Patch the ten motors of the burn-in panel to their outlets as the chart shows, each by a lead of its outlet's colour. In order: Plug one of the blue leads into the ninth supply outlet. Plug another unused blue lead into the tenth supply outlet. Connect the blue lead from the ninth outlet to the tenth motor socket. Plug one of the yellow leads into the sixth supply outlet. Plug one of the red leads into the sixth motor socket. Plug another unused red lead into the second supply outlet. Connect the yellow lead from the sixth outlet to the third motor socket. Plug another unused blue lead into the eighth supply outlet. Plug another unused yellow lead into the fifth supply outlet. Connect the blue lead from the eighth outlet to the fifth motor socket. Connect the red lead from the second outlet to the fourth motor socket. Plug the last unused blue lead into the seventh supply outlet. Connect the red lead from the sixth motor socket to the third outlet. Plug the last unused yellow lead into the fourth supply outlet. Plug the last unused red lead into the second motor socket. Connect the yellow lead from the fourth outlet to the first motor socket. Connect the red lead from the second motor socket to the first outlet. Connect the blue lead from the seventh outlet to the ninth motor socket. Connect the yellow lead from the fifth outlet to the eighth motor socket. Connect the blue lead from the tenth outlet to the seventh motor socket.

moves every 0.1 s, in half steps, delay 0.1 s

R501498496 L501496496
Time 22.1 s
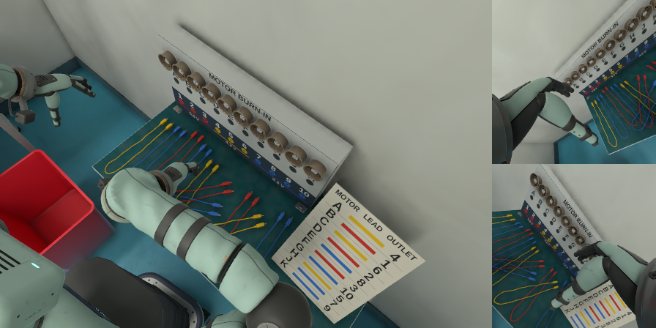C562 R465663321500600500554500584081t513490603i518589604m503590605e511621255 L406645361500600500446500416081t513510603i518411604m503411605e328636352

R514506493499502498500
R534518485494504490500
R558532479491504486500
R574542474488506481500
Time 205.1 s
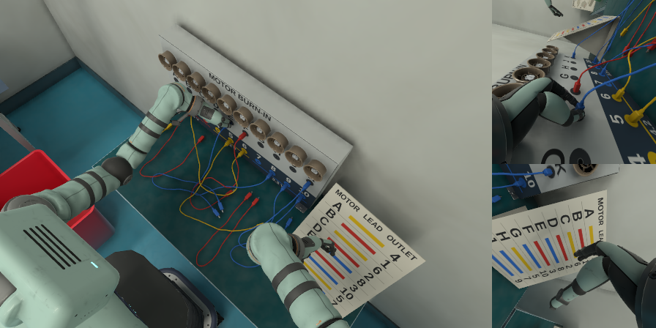C562 R546698287535582455579500562081t513490603i518589604m503590605e536631227 L488722404553581526424531557001t513470603i513451605m506463552e405719356

L497496497t503481492i504521490
Lt501493498i501507498
Lt500501500i500499500
Lt500501500i500499500
Lt500502500i500499500
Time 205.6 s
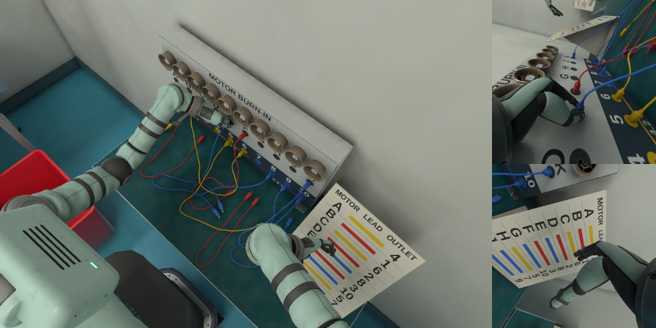C562 R546698286535582455579500562081t513490603i518589604m503590605e536631227 L488722404553581526424531557003t512472604i513449606m506463552e405719356

Lt501502500i500499500
Lt501505500i500496500m500500502
Li500495499m500502503
Li500496500m500500504
Lt500502501m500500505
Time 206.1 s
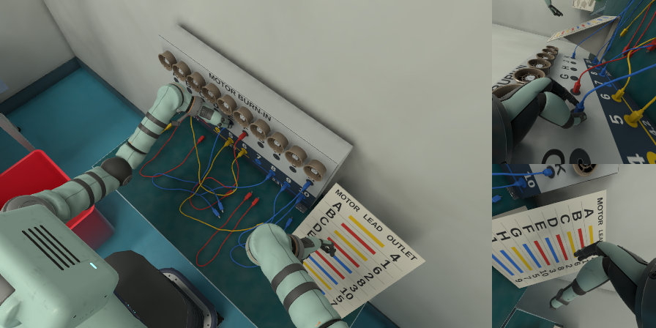C562 R546698286535582455579500562081t513490603i518589604m503590605e536631227 L488722404553581526424531557009t513476604i513445605m506463554e405719356

L497494497m500500505
L487480493m500500503
L477468486m499500502e492502500
L461470484505498505500m499500502e480508499
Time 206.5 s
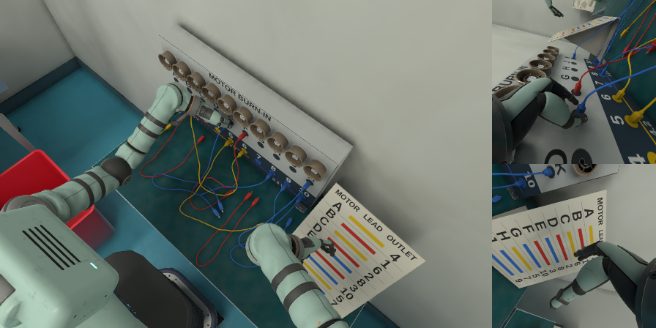C562 R546698287535582455579500562081t513490603i518589604m503590605e536631227 L487721403553581526424531557012t513478605i513443606m506464559e404719356

L447478488508498510500e466510504
L440494510515498516500m500500502e464502512
L438510537520496519500
L439524547522494522500
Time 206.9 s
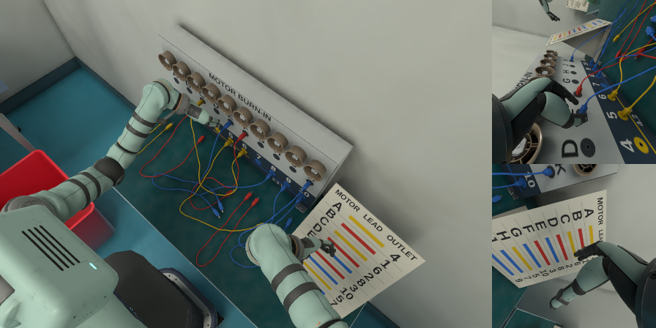C562 R545698286535582455579500562081t513490603i518589604m503590605e536631227 L476717403547582533421522558012t513478605i513443606m505464561e398721357

L447534543520494521500
L463552528515496516500
L478570515508498508500
L490576506503498503500e502528474
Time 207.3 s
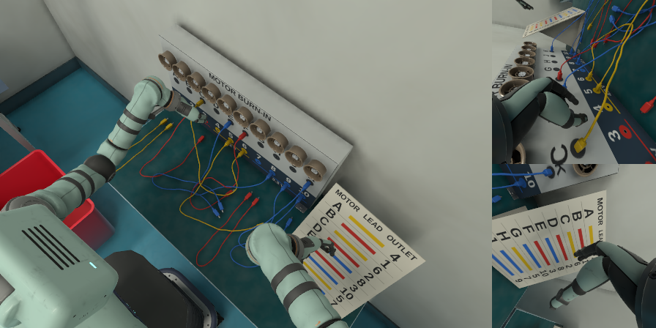C562 R545698287535582455579500562081t513490603i518589604m503590605e536631227 L465726413534582546417502556012t513478605i513443606m505464562e391722358

L496576501e507528471
L499578498
L499576498
L497576497
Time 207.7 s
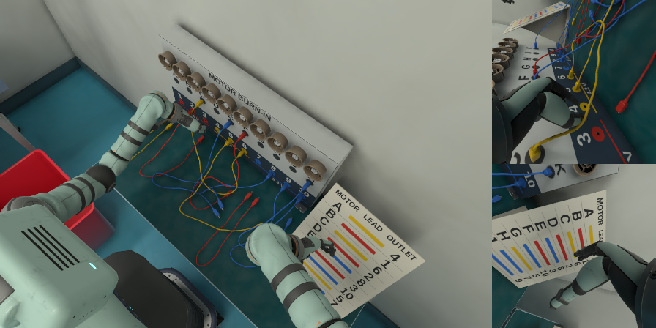C562 R546698286535582455579500562081t513490603i518589604m503590605e536631227 L464743414532582547417500556012t513478605i513443606m505464562e391728353

L497574497
L488556505
L481534510
L486514507
